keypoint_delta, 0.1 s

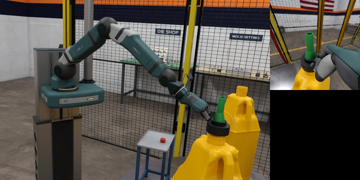R 321 342 949, 60 77 23, 36 0 -93, 0, tips 21 44 80, 18 46 123, 6 43 74. Base. Camera 1458, 2 24 97, 100 -6 0

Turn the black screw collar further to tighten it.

R497490500499501500499501500t500500500i500500501m500500500 B500500500
